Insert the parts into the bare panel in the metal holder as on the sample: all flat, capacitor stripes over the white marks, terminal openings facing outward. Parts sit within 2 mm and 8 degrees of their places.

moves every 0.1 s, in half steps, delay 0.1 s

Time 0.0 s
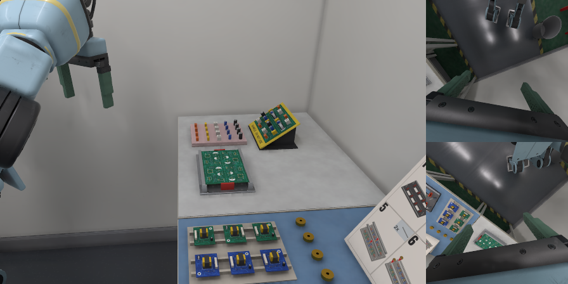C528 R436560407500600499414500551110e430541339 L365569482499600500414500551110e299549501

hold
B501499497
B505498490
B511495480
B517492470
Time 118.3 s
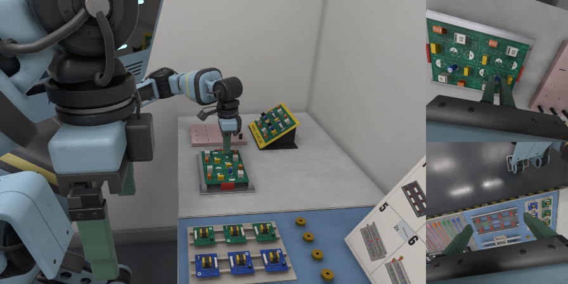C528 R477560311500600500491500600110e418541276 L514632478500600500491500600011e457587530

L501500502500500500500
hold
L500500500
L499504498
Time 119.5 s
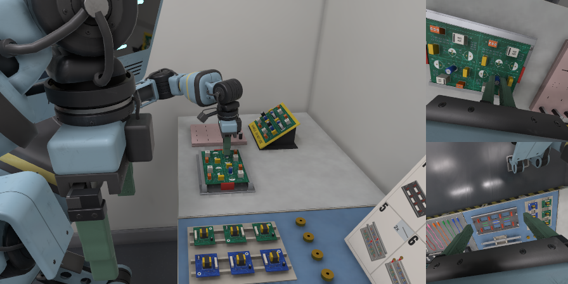C528 R477560311500600500491500600110e418541276 L514634479500600500492500600011e457588530

L497500497
L499504496
L499508498
L500506500
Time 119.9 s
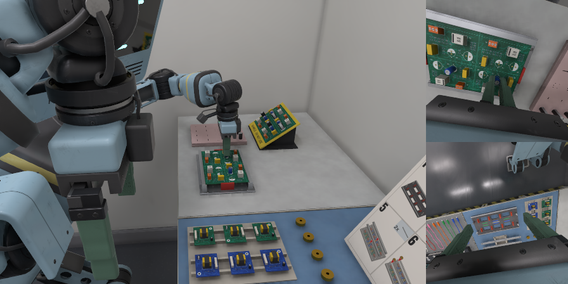C528 R477560311500600500491500600110e418541276 L514634478500600500492500600011e457588530

hold
hold
L500502500500500500515
L500502500500500500507
hold
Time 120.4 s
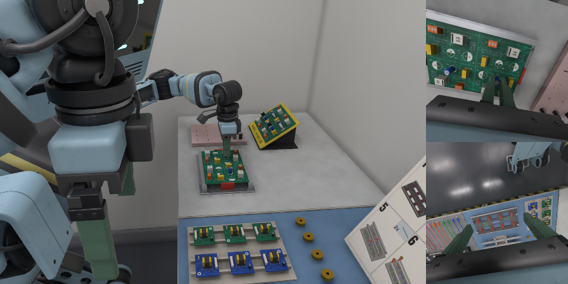C528 R477560311500600500491500600110e418541276 L514635478500600500492500600017e457588530

hold
L500492500
L500480500
L499472504500496500500
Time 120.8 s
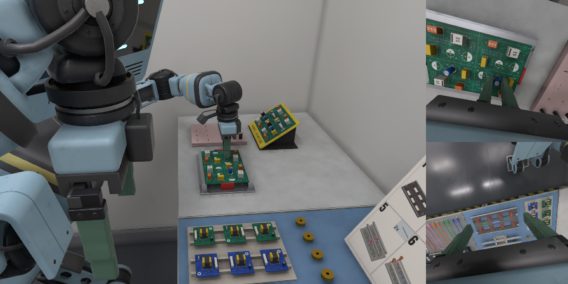C528 R477560311500600500491500600110e418541276 L514635478500600500492500600018e457588530

L499468511500486500500
L502472523500468500505
L502480535500446500500
L502490548498430501500
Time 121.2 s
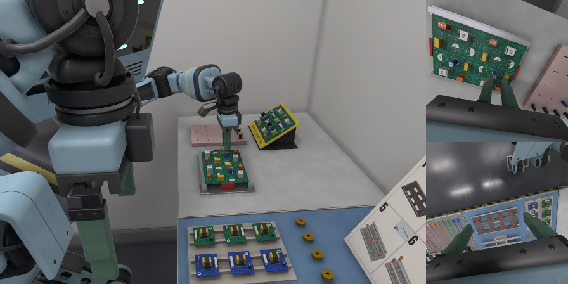C528 R477560311500600500491500600110e418541276 L514628481500600500480500598022e456586531

L504496554498420501500e476494517
L503500556500414500500
L503500556500414500500
L503502558498414501500
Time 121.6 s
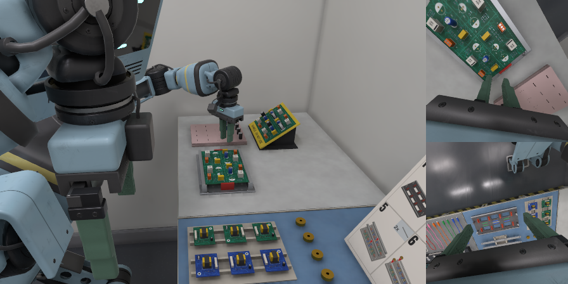C528 R477560311500600500491500600110e418541276 L514627492500600500430500571023e451585534

L503500558498414501500
L503500558500414500500
Re501500502 L503500558500414500500e481496511
L503500556500414500500e482496510
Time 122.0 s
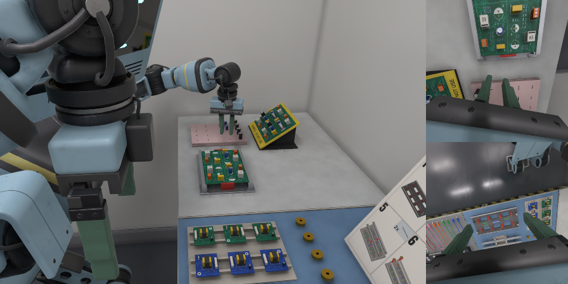C528 R477560311500600500491500600110e418541276 L515627504500600500401500514023e446586537

L503500556500414500500e484500508
L503500558500414500500e487502506
L503500558500414500500e490500508
L503502558500414500500e489500506
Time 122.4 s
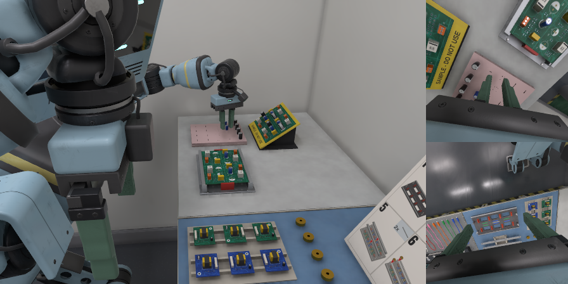C528 R477560311500600500491500600110e418541276 L516627517500600500412500452023e443586539

L504504556500416500500e491502505
L504510556498416501500e493502505
L503516556498416501500
L502520550500426500500
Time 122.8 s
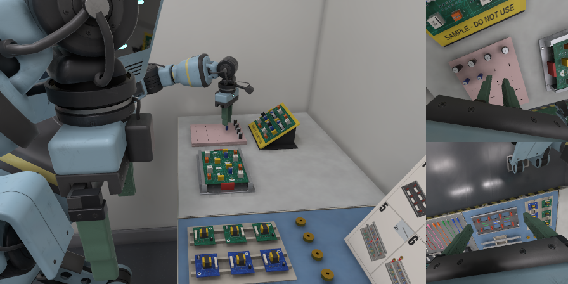C528 R477560311500600500491500600110e418541276 L516628529500600500458500409023e441586540

L503524539500440500500
L501522527500458500500
L501514516502476499500
L501506508502488499500
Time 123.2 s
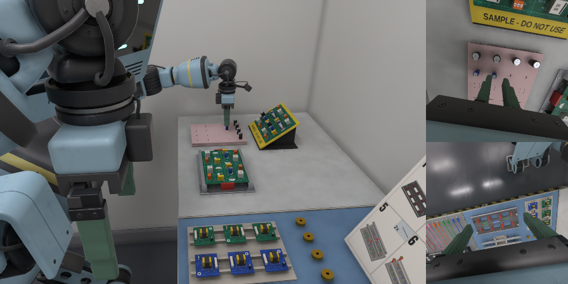C528 R477560311500600500491500600110e418541276 L517633538500600499503499400023e440588540

L501502502
hold
hold
L500510500
L500520500
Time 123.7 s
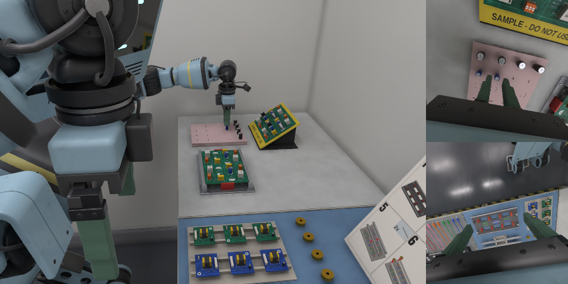C528 R477560311500600500491500600110e418541276 L517634539500600500508500400023e440588540

L500520500
L502514499500500500495
L502508499
L500504500500500500488
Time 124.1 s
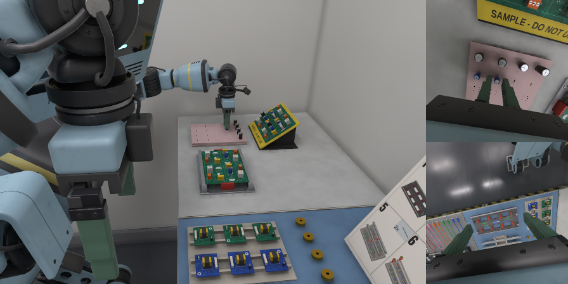C528 R477560311500600500491500600110e418541276 L517637539500600500508500400018e440590541

hold
hold
hold
L500498500
L500488500
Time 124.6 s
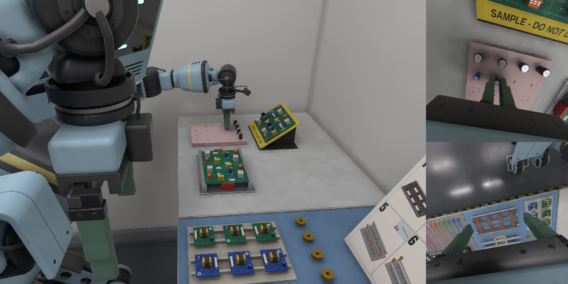C528 R477560311500600500491500600110e418541276 L517638539500600500508500400011e440590541

L499476498
L499464485
L498460469
L494464439
